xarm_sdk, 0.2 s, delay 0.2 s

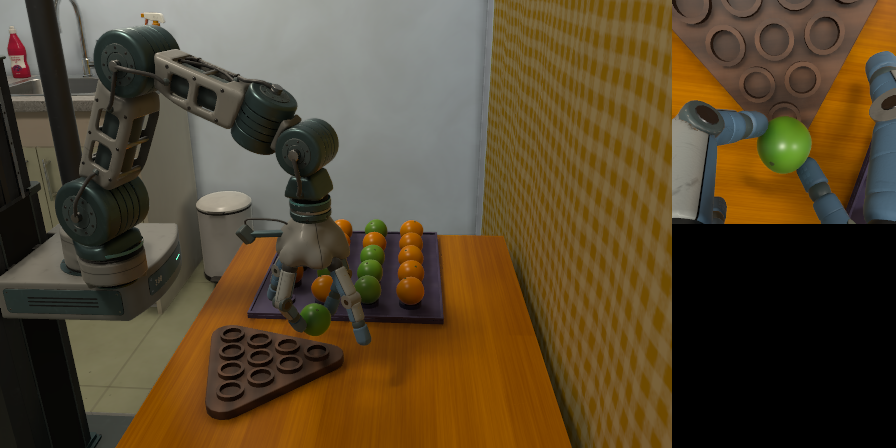R 519 -248 90, 0 0 -100, 62 78 0, 43, tips 0 -32 157, 98 0 156, 0 30 157, -98 0 156. Base. Camera 650 -1096 580, -10 92 -37, 99 10 -3
arm.set_servo_cartesian([518.7, -247.6, 90.4, -180.0, -0.1, 141.4])
arm.set_gripper_position(227)
arm.move_thumb(0.0, -32.2, 157.1)
arm.move_index(98.2, 0.0, 155.7)
arm.move_middle(0.0, 29.8, 157.1)
arm.move_ring(-97.9, 0.0, 156.1)
base.move(0.0, 0.0, 0.0)

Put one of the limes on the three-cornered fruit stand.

arm.set_servo_cartesian([518.4, -247.2, 76.5, -179.9, 0.1, 141.4])
arm.set_gripper_position(149)
arm.move_thumb(0.0, -27.0, 155.9)
arm.move_index(98.4, 0.0, 155.7)
arm.move_middle(0.0, 21.4, 154.2)
arm.move_ring(-97.9, 0.0, 156.2)
